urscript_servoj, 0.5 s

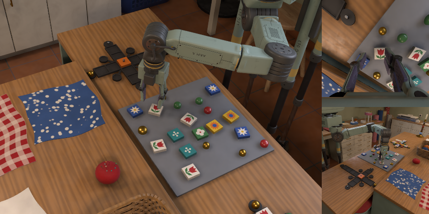R joints -46 102 80 99 77 97 100, 727 -44 60, 0 0 -100, -43 90 0, 48. Torso joints 553. Camera 1446 625 1054, -52 -45 -73, -70 72 5
servoj([-0.8049, 1.7804, 1.4037, 1.7344, 1.3375, 1.6942, 1.7370])
rq_move(152)
set_torso([0.553])

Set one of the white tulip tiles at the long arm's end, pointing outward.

servoj([-0.8485, 1.7637, 1.4136, 1.7591, 1.3519, 1.6815, 1.7363])
